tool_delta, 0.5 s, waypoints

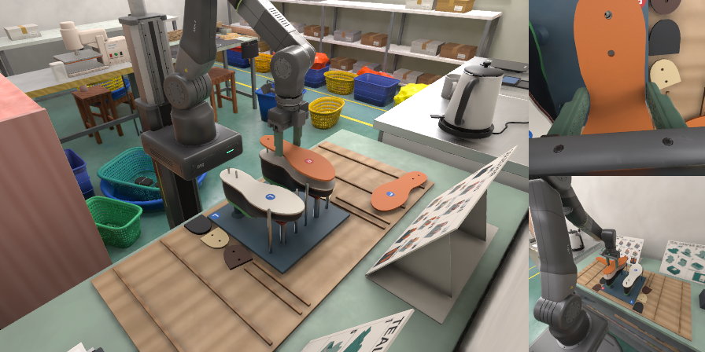R 50 451 802, -1 100 0, 71 1 71, 62. Base. Camera 650, -2 56 83, 100 3 0

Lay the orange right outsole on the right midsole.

R501499508499493496496 B500500500
